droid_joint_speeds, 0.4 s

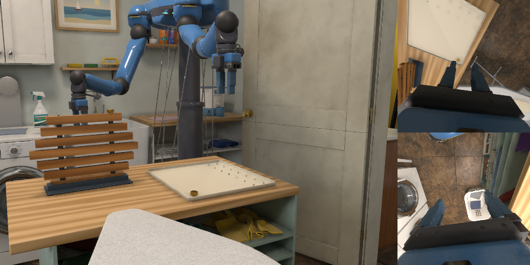R joints -22 28 77 0 -106 26, 561 -18 1006, 0 0 -100, 7 100 0, 94. L joints 61 64 43 0 -107 -61, 400 789 1190, 0 0 -100, 1 100 0, 36. Torso joints 818. Base. Camera 1295 1641 1245, -66 -73 -16, -74 67 0

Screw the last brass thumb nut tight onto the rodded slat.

[0.00, 0.00, 0.00, 0.00, 0.00, 0.00, 0.00, 0.05, 0.04, -0.18, 0.01, 0.12, 0.02, 0.61, 0.000, 0.000, 0.000, 0.000]
